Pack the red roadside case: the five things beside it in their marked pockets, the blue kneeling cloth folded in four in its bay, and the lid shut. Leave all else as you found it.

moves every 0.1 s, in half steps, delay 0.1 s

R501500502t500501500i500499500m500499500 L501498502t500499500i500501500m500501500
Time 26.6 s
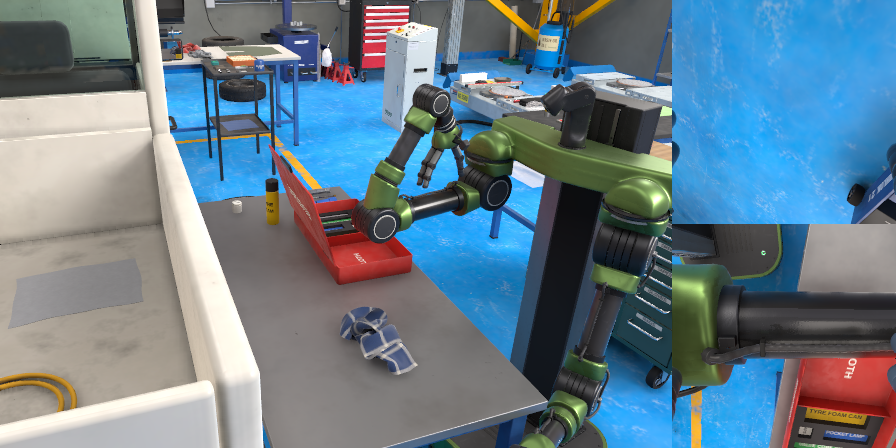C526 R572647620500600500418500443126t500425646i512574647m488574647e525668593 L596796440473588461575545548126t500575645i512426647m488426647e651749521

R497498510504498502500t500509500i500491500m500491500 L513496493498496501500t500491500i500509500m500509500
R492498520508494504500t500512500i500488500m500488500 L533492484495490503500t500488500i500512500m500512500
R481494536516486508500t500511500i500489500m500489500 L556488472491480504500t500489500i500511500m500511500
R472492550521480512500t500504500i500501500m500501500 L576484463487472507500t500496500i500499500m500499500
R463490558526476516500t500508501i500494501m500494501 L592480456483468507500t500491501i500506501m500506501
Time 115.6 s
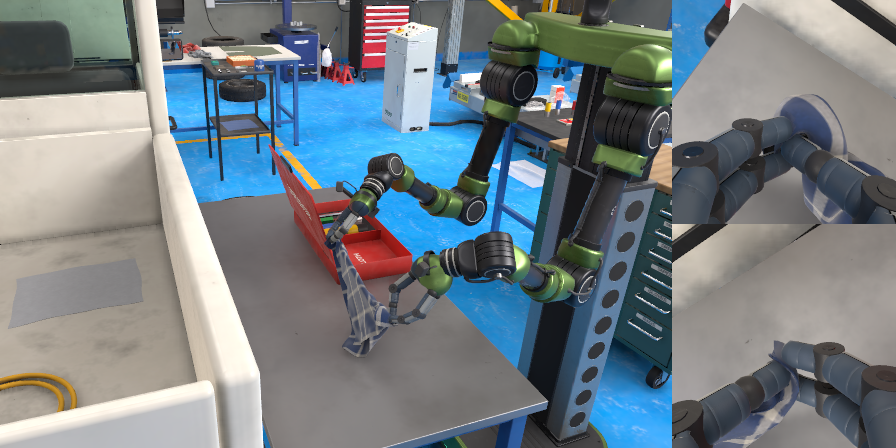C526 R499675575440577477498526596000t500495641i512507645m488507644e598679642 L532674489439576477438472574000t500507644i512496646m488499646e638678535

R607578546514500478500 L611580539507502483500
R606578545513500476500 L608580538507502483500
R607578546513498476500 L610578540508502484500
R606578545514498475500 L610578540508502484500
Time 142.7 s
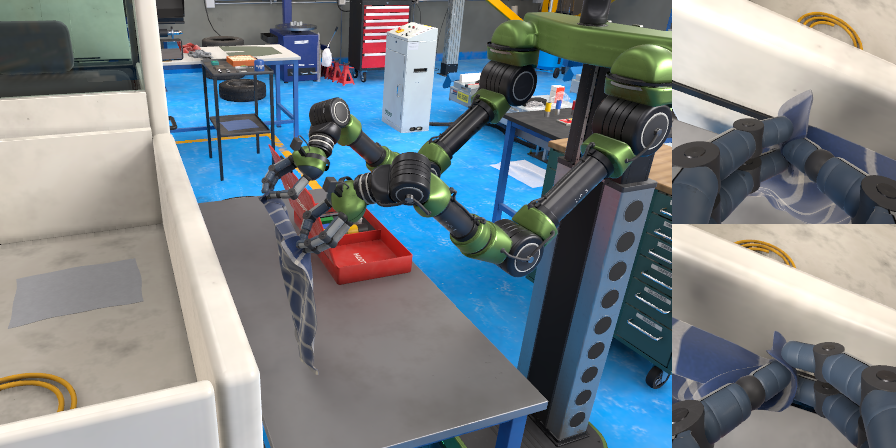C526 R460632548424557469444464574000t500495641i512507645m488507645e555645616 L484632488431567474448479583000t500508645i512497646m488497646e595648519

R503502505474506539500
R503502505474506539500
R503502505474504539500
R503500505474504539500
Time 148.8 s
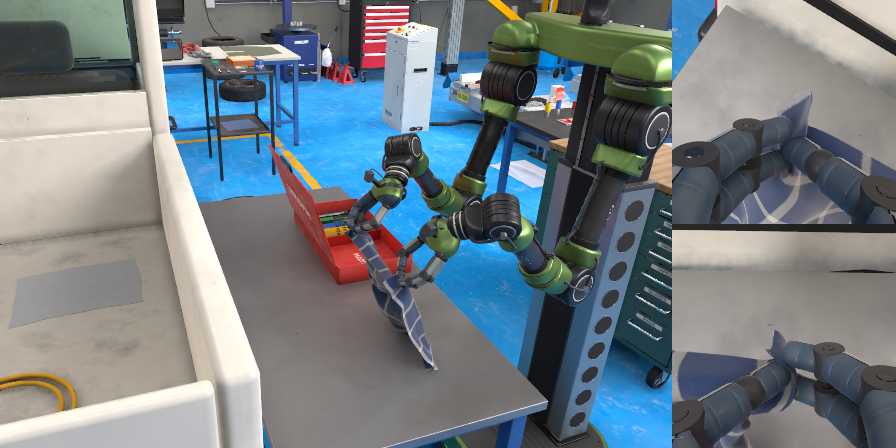C526 R509661561435571475457493590000t500495641i512507645m488506645e591675632 L532661500437574477441475577000t500508645i512497646m488497646e635677536

R406604464 L406602461
R406604464 L406604461497500507500
R406604464498500504500m500484492 L406604461497500507500
R404604465496500505500 L407604463497500510500
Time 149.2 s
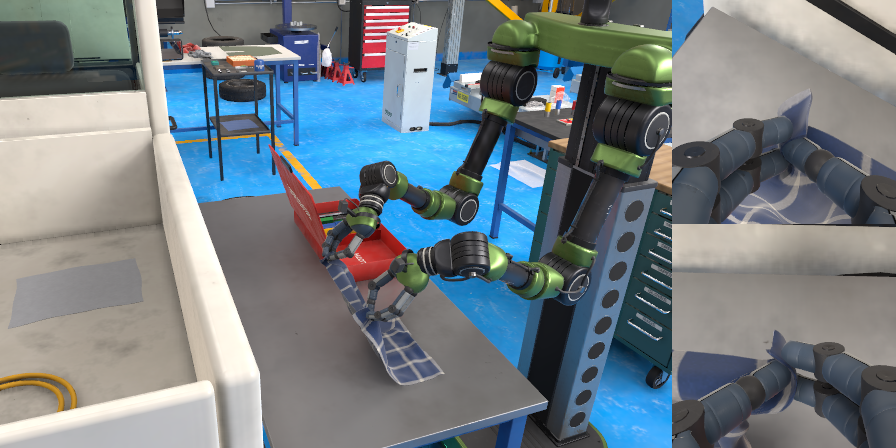C526 R494678554434571475457492590000t500495641i512507645m488506645e587673631 L517678493435572476442474577000t500508645i512497646m488497646e632676535

R405604467496500508500 L407604463495500511500
R406604469494500512500 L407604463495500511500
R406604469493500515500 L407604463495498513500
R406604469493500515500 L408604465495498513500
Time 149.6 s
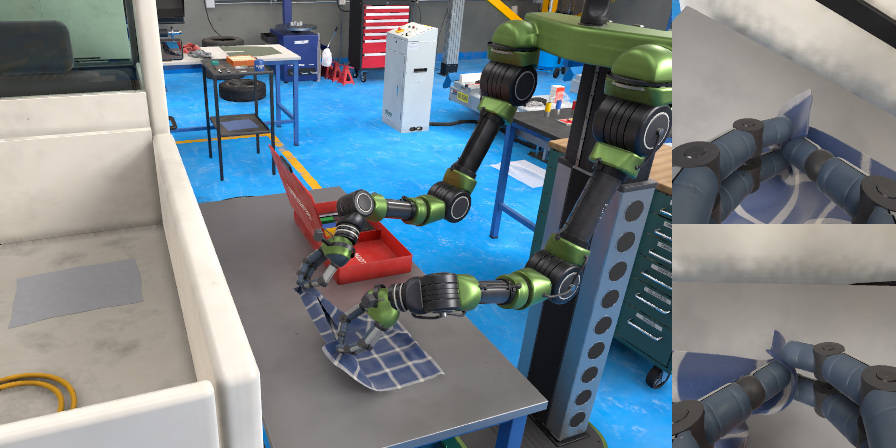C526 R478695548432568474457492590000t500495641i512507645m488506645e580669628 L501695487432569475444472578000t500507645i512497646m488497646e625673532

R410600471493502515500 L413600464495498513500
R416594472495502513500 L417594466495500511500
R429582477497502512500 L429580470495500511500
R441564483495500511500 L444564476
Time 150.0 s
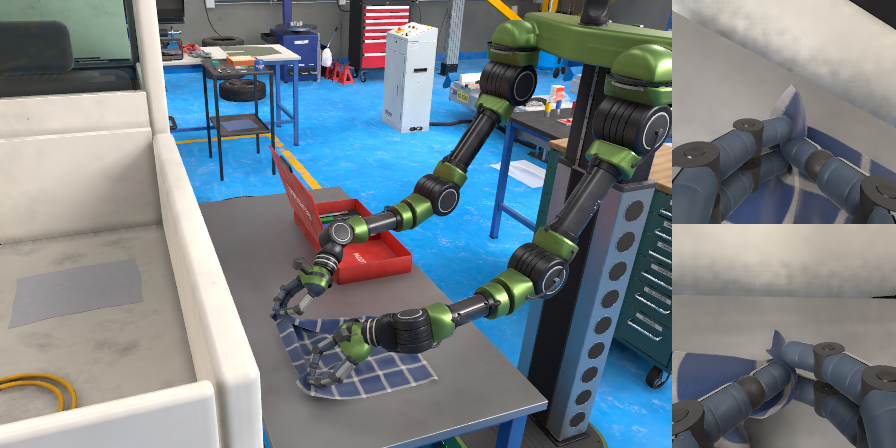C526 R463711543427562472458492590000t500495641i512507645m488506645e570662623 L487711482427563473445471578000t500507645i512497646m488497646e613666526

R463542492 L465540486497498507500
L483518493
hold
R501496504500502500500 L503498500
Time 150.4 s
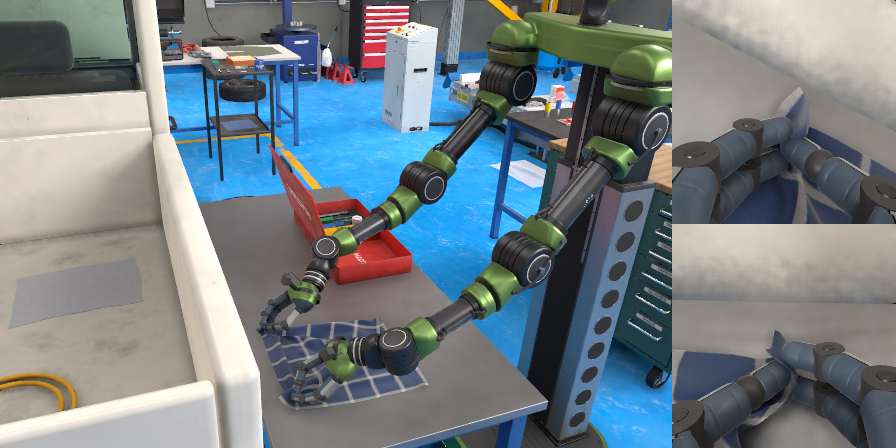C526 R457719540425559471458492590000t500495641i512507645m488506645e559650616 L480718479425560472446470579000t500507645i512497646m488497646e602655520

R502496506
hold
hold
R500496507t500516491i500485492m500486492
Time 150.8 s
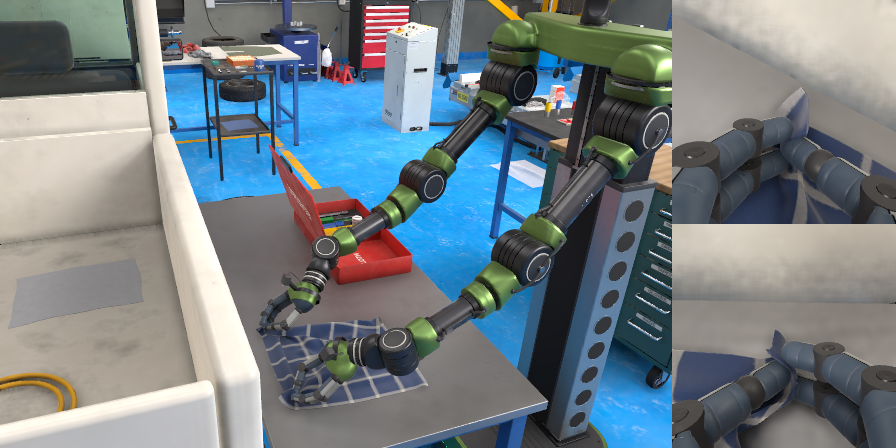C526 R457719541425559471459491591000t500495641i512507645m488506645e558649616 L480718479425560472446470579000t500508645i512497646m488497646e601654519

R499494508t500503497i500497497m500497497
R497494510t500483503i500515501m500516501
R497494512t500471504i500524502m500524502
R493492517t500470504i500526502m500529502
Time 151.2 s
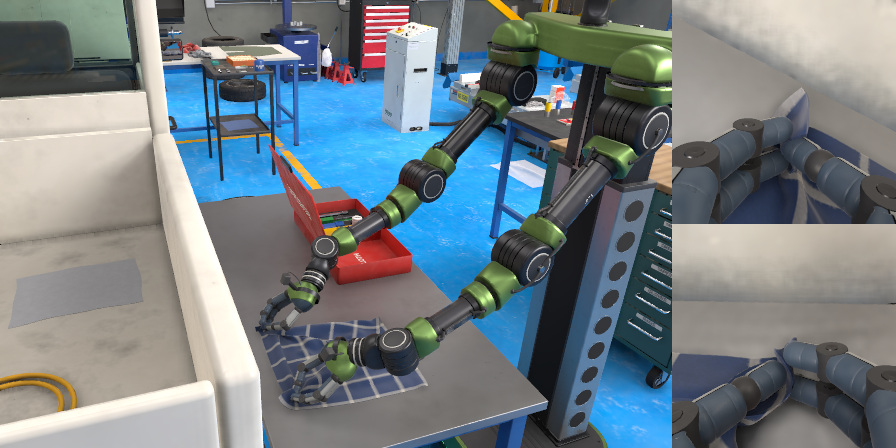C526 R456719541425559471459491591006t500489642i512512644m488511644e558648616 L480718479425560472446470578000t500507645i512497646m488497646e601654519

R491484521t500481502i500517501m500518501
R487468527t500493500i500507500m500508500
R485452528501500502500
R489442523506498508500t500501500
